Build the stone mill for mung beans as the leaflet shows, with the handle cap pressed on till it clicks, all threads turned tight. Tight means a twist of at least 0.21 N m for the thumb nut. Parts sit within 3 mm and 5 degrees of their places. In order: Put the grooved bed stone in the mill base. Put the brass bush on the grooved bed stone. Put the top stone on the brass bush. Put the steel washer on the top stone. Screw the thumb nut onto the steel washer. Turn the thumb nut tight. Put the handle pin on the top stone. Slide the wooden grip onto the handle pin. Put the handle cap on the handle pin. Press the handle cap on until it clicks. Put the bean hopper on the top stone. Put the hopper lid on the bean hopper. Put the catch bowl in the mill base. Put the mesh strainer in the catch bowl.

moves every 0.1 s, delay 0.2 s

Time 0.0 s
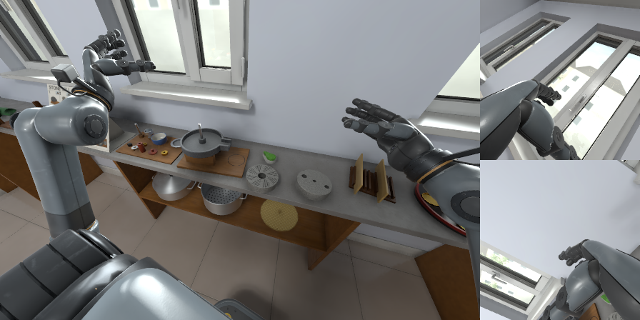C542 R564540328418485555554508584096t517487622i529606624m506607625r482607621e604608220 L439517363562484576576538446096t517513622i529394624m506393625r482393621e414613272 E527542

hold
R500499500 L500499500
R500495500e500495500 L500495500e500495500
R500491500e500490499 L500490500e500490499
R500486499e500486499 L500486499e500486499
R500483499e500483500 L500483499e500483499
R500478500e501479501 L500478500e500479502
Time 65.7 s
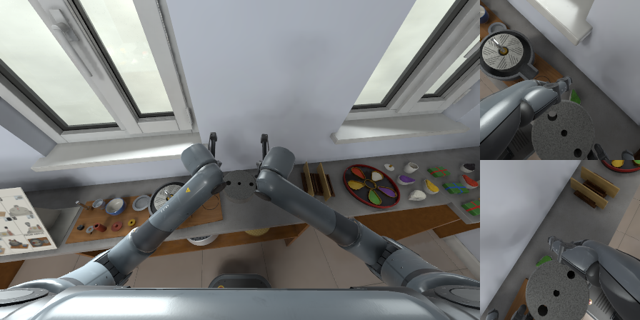C550 R509628334426563523567570526008t571587586i529608619m506615626r482610620e593610261 L495628333574564520567430476008t571413586i529392619m506384626r482390620e423617255 E500550

B500500502
B500500504
B500500507
B500500510
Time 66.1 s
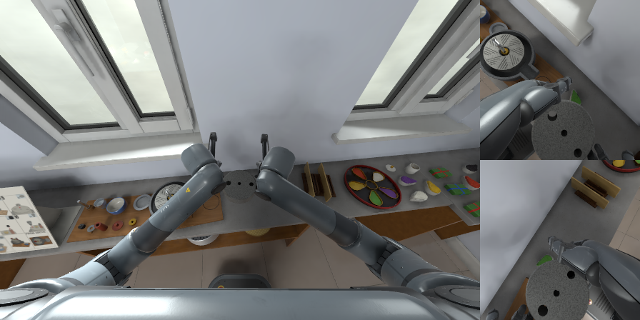C550 R509628334426563523567570526008t571587586i529608619m506615626r482610620e593610261 L495628333574564520567430476008t571413586i529392619m506384626r482390620e423617255 E500550

Lr503536504 B500500513
Lm500535505 B500500514
Rm500467505 B500500515
B500500516
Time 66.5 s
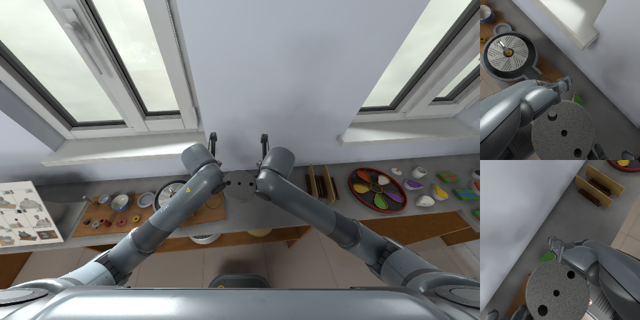C550 R509628334426563522567570526008t571587586i529608619m506615626r482610620e593610261 L495628333574564520567430476008t571413586i529392619m506385626r482390620e423617256 E500550

B500500516
B500500516
B500500516
B500500516
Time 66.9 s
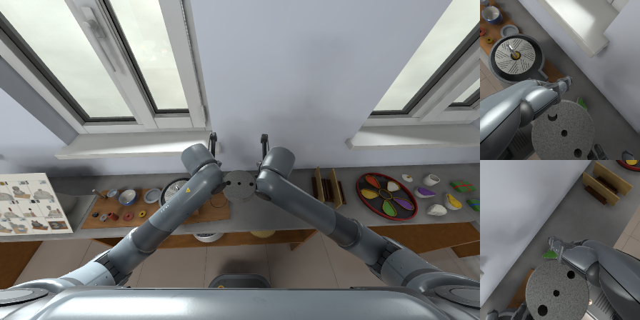C550 R509628334426563522567570526008t571587586i529608619m506615626r482610620e593610261 L495628333574564520567430476008t571413586i529392619m506385627r482391620e423617256 E500550

Rr503465505 Lm500534504 B500500514
B500500513
B500500511
B500500509
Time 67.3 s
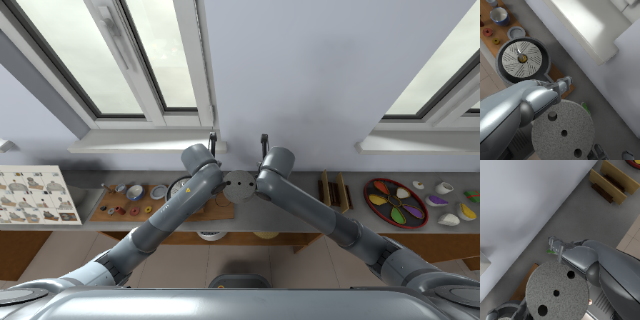C550 R509628334426563523567570526008t571587586i529608619m506615626r482610620e593610261 L495628333574564520567430476008t571413586i529392619m506385627r482391620e423617256 E500550

B500500506
B500500504
hold
Rr503464504 B500500501
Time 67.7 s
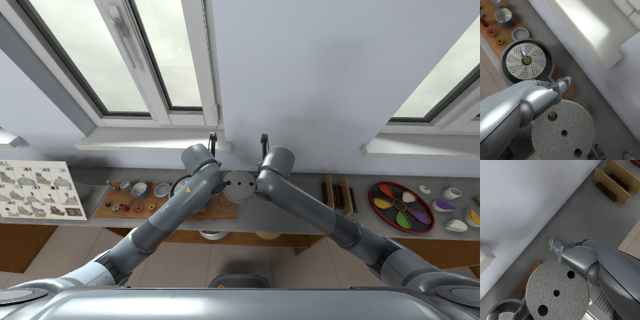C550 R509628334426563523567570526008t571587586i529608619m506616626r482611620e593610261 L495628333574564520567430476008t571413586i529392619m506385627r482391620e423617255 E500550

Rm500466505 B500500503
B500500507
B500500510
B500500512
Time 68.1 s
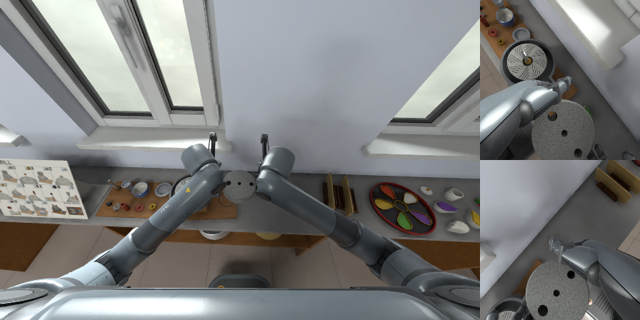C550 R509628334426563523567570526008t571587586i529608619m506615626r482610620e593610261 L495628333574564520567430476008t571413586i529392619m506385627r482391620e423617255 E500550

B500500513
B500500515
Rm500466504 B500500516
B500500517
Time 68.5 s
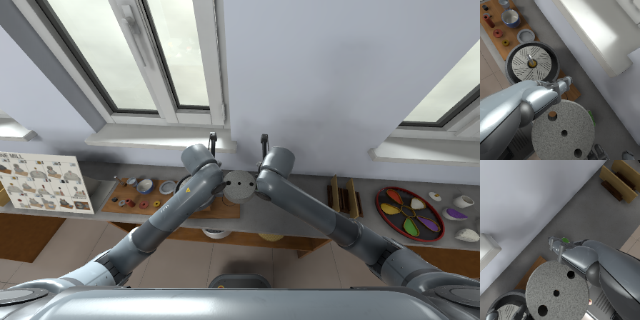C550 R509628334426563523567570526008t571587586i529608619m506615627r482610620e593610261 L495628333574564520567430476008t571413586i529392619m506385627r482391620e423617256 E500550

B500500516
B500500516
B500500515
B500500515
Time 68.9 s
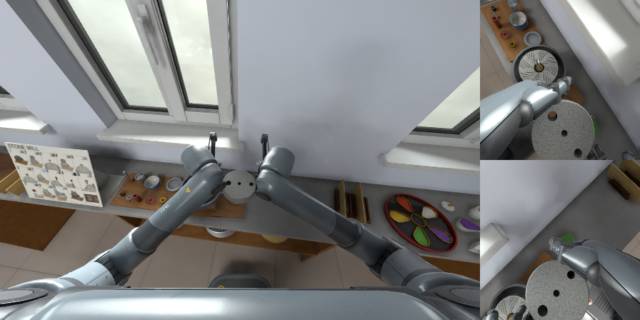C550 R509628334426563523567570526008t571587586i529608619m506615627r482610620e593610261 L495628333574564520567430476008t571413586i529392619m506385627r482391620e423617256 E500550

B500500513
B500500511
B500500508
B500500506
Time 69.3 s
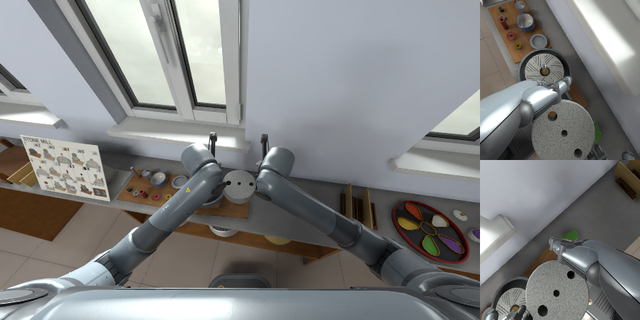C550 R509628334426563523567570526008t571587586i529608619m506615627r482610620e593610261 L495628333574564520567430476008t571413586i529392619m506385627r482391620e423617256 E500550

Rm500467504
B500500502
B500500504
Rr503465505 B500500508
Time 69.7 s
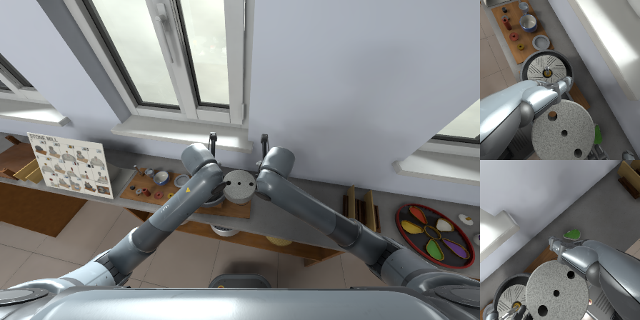C550 R509628334426563523567570526008t571587586i529608619m506615627r482610620e593610262 L495628333574564520567430476008t571413586i529392619m506385627r482391620e423617255 E500550

B500500512
B500500514
B500500513
B500500509
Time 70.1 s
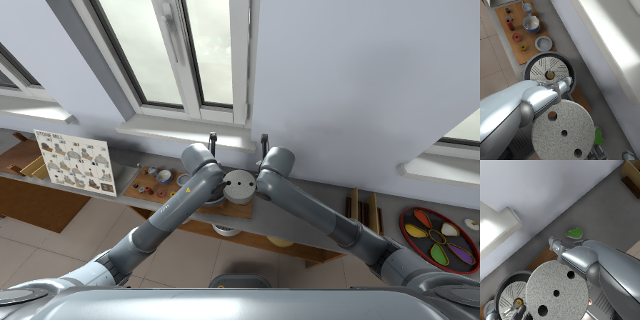C550 R509628334426563523567570526008t571587586i529608619m506615626r482610620e593610261 L495628333574564520567430476008t571413586i529392619m506385627r482391620e423617256 E500550

Rr503465504
hold
hold
B500500500
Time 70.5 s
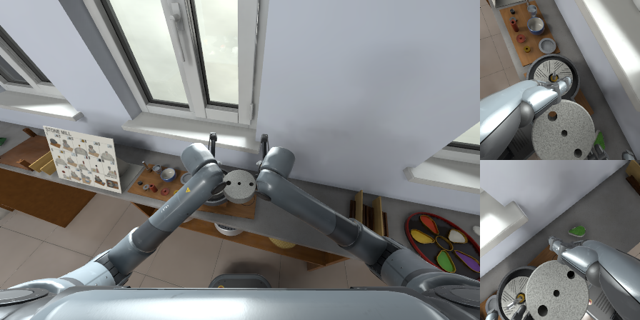C550 R509628334426563523567570526008t571587586i529608619m506615627r482610620e593610262 L495628333574564520567430476008t571413586i529392619m506385627r482391620e423617255 E500550

Rr503464504
Lm500533503
hold
hold
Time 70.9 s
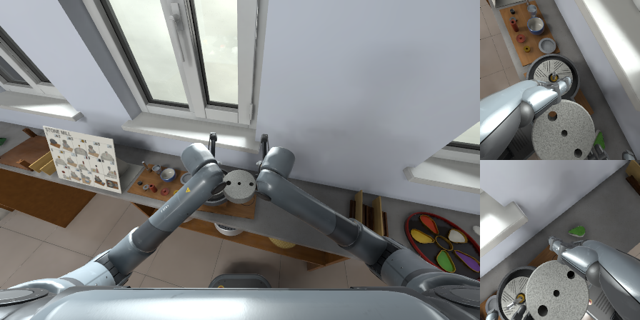C550 R509628334426563523567570526008t571587586i529608619m506615627r482610620e593610262 L495628333574564520567430476008t571413586i529392619m506385627r482391620e423617255 E500550

hold
R475491498 L516492498m500532504
R469486501 L510488501
R461481505499499510500 L503482505500502489500
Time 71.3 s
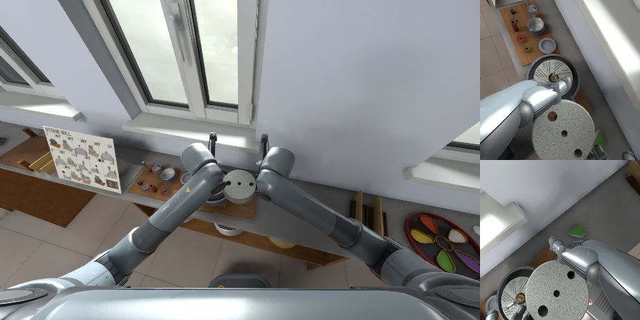C550 R509628334426563523567570526008t571587586i529608619m506615627r482610620e593610262 L495628333574564520567430476008t571413586i529392619m506386626r482391620e423617255 E500550

R455478507 L497479508499503489500
R450476510499500509500 L493478511499503489500m500532505
R449479511m500468504 L491481513499503489500
R448484513500500510500 L490486515499503489500
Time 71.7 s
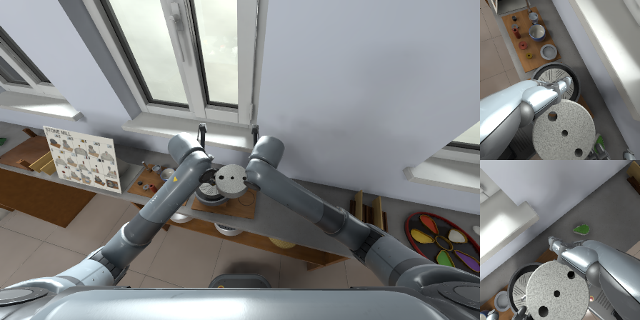C550 R501622338426564522568570524008t571587586i529608619m506615627r482610620e586610269 L486622337575564518566429477008t571413586i529392619m506385626r482391621e421616257 E500550

R449491516499501510500 L490493517499503489500
R450496517499501509500e467494518 L491499517500503489500
R452500515e471493514 L494503517500502489500
R457502512500500510500e475496508 L499504514500502489500
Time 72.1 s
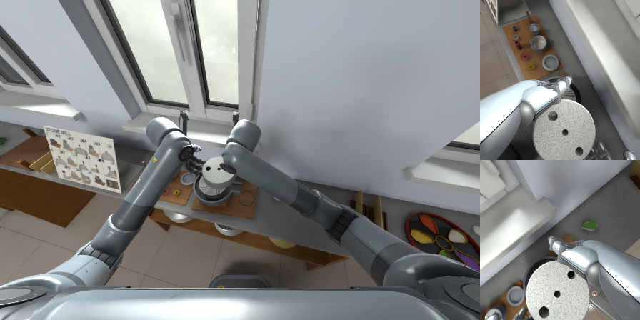C550 R487618346428566522569569520008t571587586i529608619m506614627r482610620e573607281 L473618345576563515565427477008t571413586i529392619m506385626r482391621e418613260 E500550

R464503507m500469504 L505505509
R471503501501500510500 L513506503500502490500
R477502497r503463504 L519505499
hold
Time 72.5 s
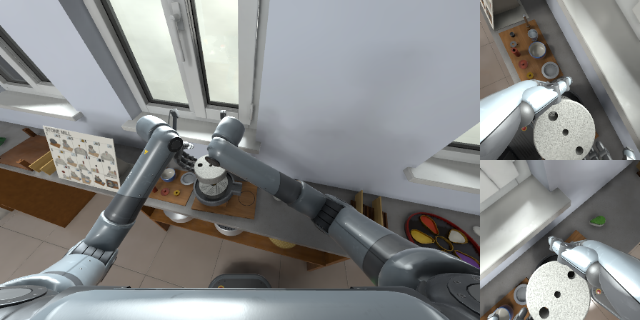C550 R479622352428566522570569519007t571587586i529608619m506614627r482610620e565603286 L464622351577562513563426477008t571413586i529392619m506384626r482391621e415611260 E500550

L522498497r503535503
Rm500470504
R479494496 Lm500534505
Lm500533505
